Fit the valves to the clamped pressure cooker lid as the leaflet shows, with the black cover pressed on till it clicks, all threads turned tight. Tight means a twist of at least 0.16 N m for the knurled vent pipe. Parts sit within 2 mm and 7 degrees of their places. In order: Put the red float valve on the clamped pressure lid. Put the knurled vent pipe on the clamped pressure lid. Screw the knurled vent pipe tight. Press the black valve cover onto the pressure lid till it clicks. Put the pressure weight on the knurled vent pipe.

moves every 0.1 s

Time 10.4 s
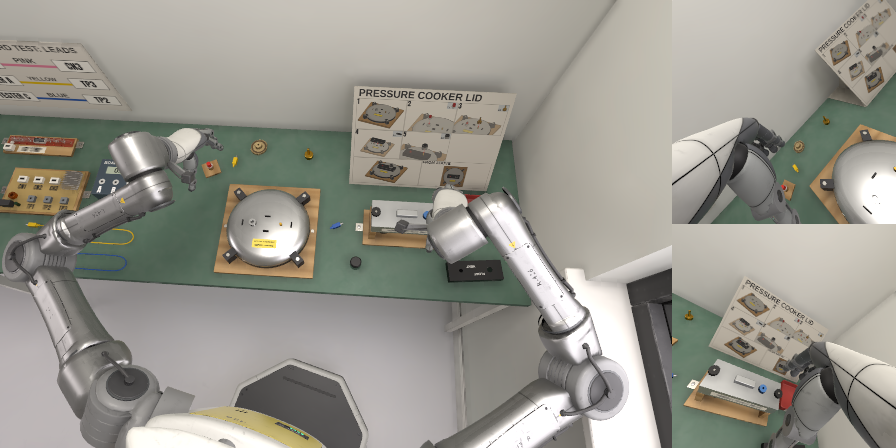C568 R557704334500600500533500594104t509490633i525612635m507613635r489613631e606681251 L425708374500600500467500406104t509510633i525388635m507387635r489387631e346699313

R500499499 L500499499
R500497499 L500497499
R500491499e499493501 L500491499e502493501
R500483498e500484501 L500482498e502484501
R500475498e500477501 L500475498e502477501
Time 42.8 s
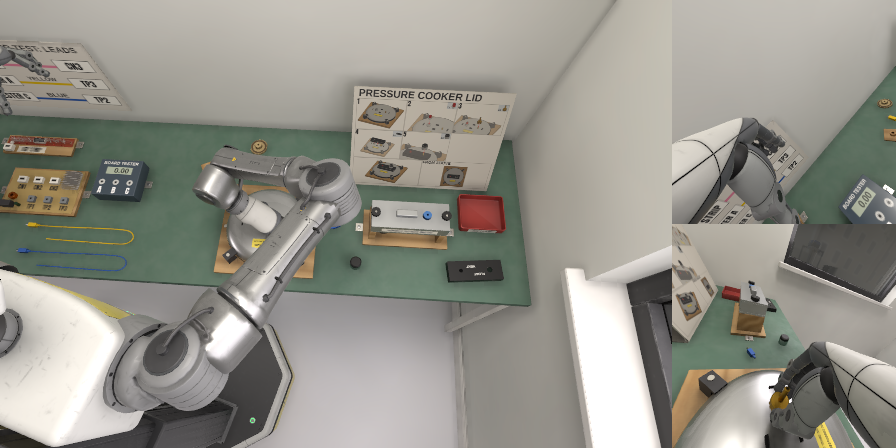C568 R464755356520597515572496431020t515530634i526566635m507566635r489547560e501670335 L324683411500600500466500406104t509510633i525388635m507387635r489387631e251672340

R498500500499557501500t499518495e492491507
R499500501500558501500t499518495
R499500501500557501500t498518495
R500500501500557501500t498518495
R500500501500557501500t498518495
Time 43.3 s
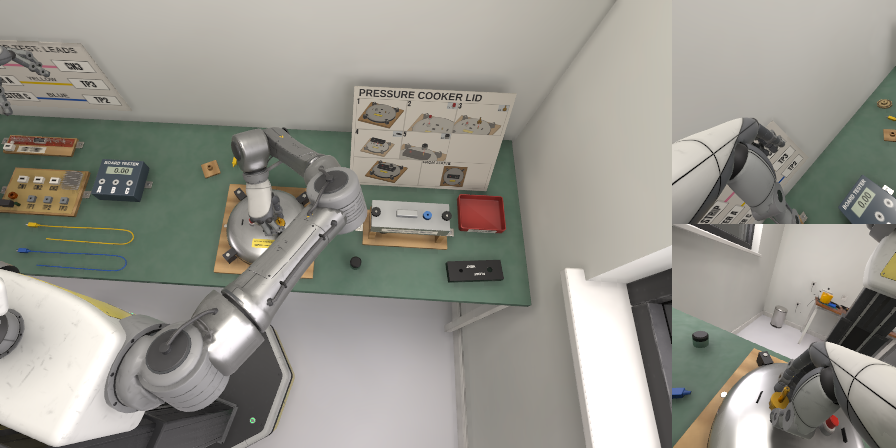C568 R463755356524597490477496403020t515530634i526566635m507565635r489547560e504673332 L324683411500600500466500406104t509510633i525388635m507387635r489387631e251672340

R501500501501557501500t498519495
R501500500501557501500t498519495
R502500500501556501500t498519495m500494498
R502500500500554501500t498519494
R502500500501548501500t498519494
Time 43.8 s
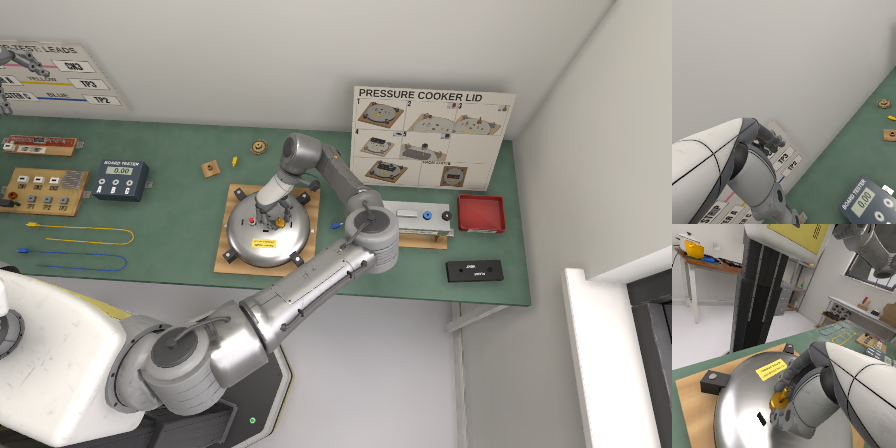C568 R463755357505597475406496466020t515529634i525565635m507565635r489547560e520679315 L324683411500600500466500406104t509510633i525388635m507387635r489387631e251672340

R502500499501539501500t498519494
R501500499501526501500t498519495
R501500499501513501500t498519495
Rt498519495
Rt498519495
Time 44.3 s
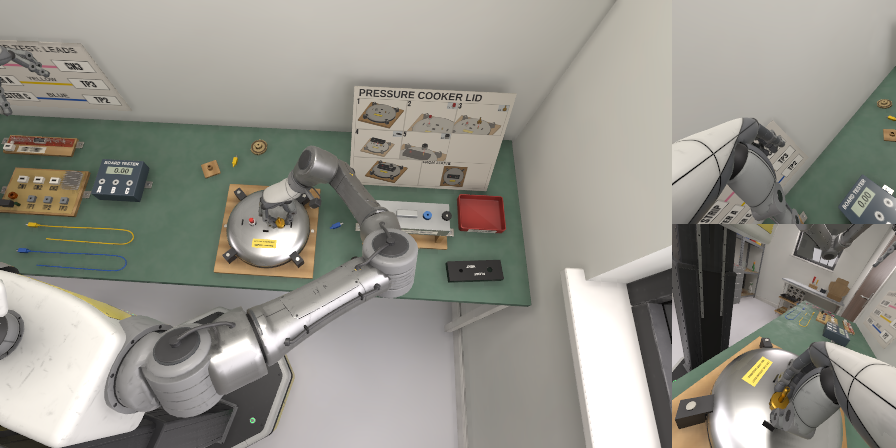C568 R463755357497597475400496497020t515530634i525566635m507565635r489547560e528680303 L324683411500600500466500406104t509510633i525388635m507387635r489387631e251672340

Rt498519495
R500499498t499511498i499495499m500496499
Rt500501500i500499500m500499500
R500498498t500499500i500501500m500501500
R500497498
R500497498500494500500t500500499i500501499m500501499
R499498498502482500500t500500499i500501500m500501500
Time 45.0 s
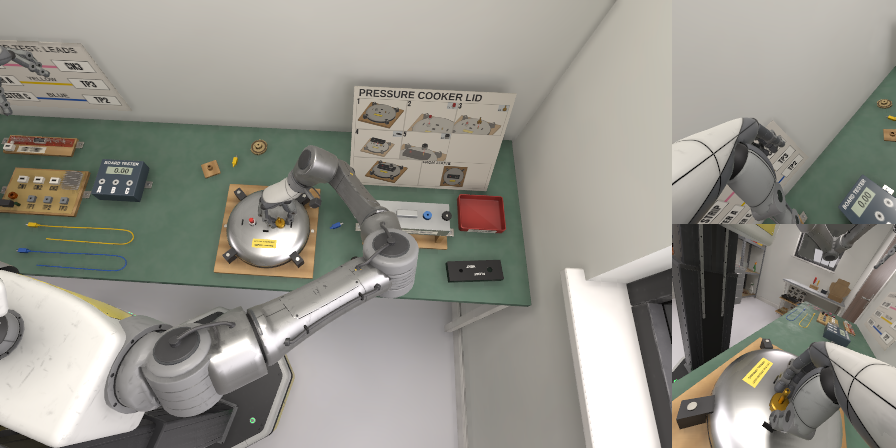C568 R463754356497597475400496494024t515527634i526567635m507568635r489547560e527680304 L324683411500600500466500406104t509510633i525388635m507387635r489387631e251672340

R499499498504468500500t499496499i500505500m500504499
R499499497505455501500t499496500i500507500m500509500r500498505
R499499498505447502500
R499499497505443502500t500500501i500504500m500504500r500499506
R500498497505442503500t500502500r500499506
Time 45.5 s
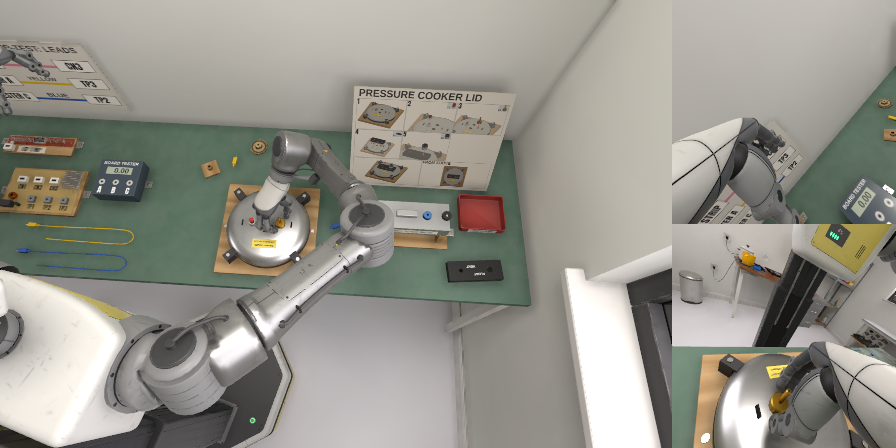C568 R463755356509599488435497424036t514523634i526574635m507576635r489545565e517678319 L324683411500600500466500406104t509510633i525388635m507387635r489387631e251672340

R501498497504443504500t501503500m500499500r500499505
R502499497502443505500r500499504
R502499498501443505500
R502499499500442505500
R501498500499442505500
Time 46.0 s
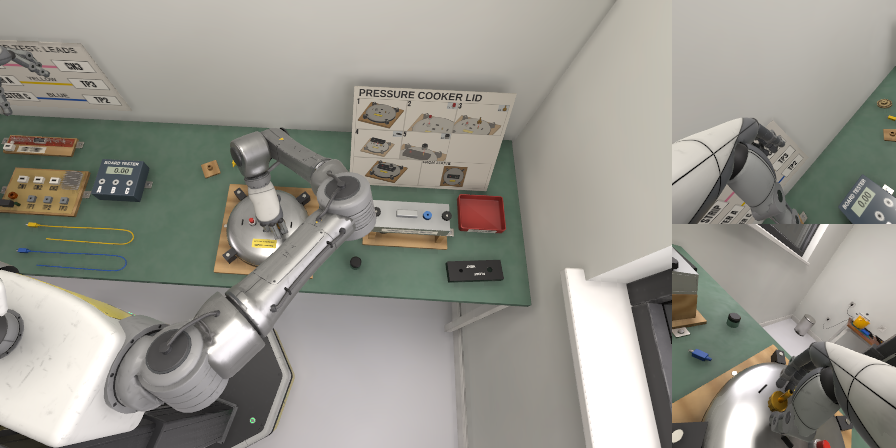C568 R464754356504600501532500405033t515526634i526575635m507575635r489544571e508671330 L324683411500600500466500406104t509510633i525388635m507387635r489387631e251672340

R501499499498443504500
R501499499498443501500
R500499499500443500500
R500498499500443499500
R501498499500443499500
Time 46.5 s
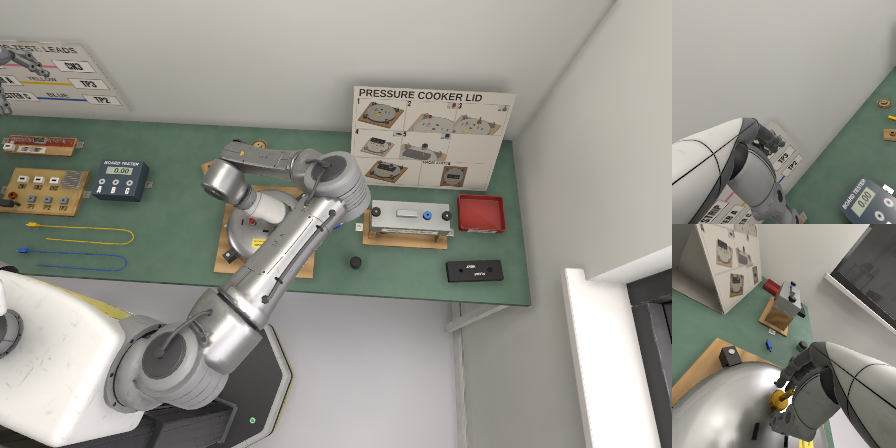C568 R464754356500600500598500478033t515526634i526575635m507575635r489544571e504661334 L324683411500600500466500406104t509510633i525388635m507387635r489387631e251672340

R501499499500443500500e502471499
R500499498501444500500
R500499498501444500500
R500498499500444500500
R501498499500446500500
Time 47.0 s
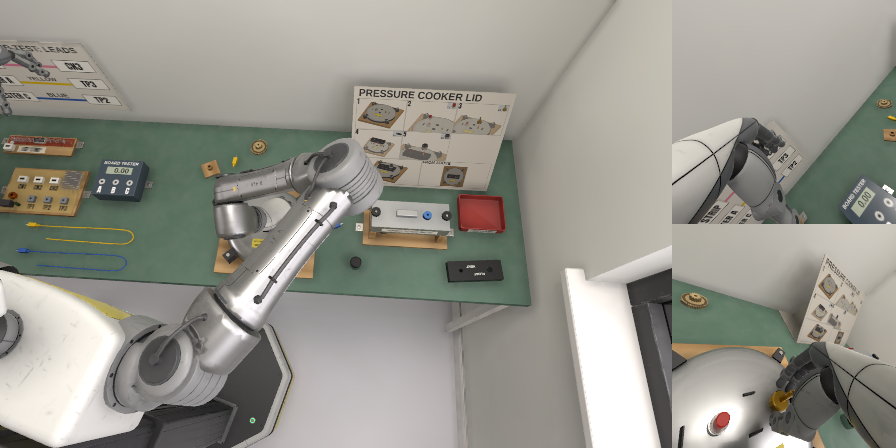C568 R463754357500600499569500572033t515526634i526575635m507575635r489544571e508646330 L324683411500600500466500406104t509510633i525388635m507387635r489387631e251672340

R501500498500452501500e517475480
R501502497501462501500
R500502498501474501500
R501501499500488501500
R501499499500497501500
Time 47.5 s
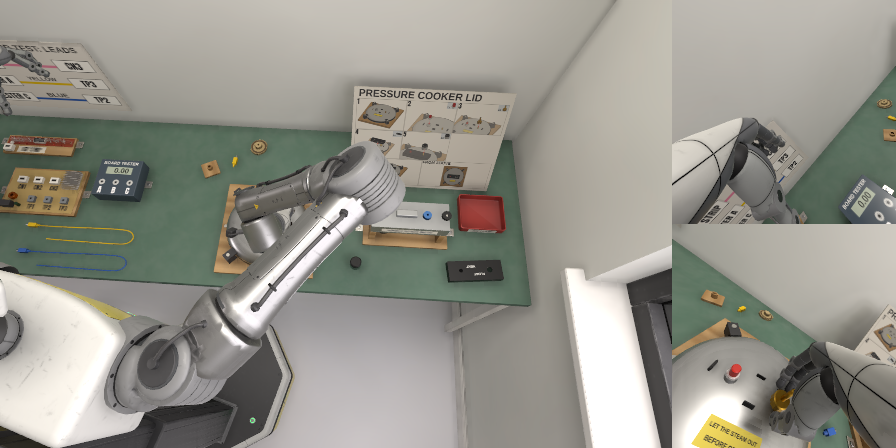C568 R464755356500600500516500599033t515526634i526575635m507575635r489544571e514638323 L324683411500600500466500406104t509510633i525388635m507387635r489387631e251672340

hold
hold
R500500498500502500500t500502500i500498500m500497500
R500500499500503500500t501504500i500496500m500495500
R501500499500504500500
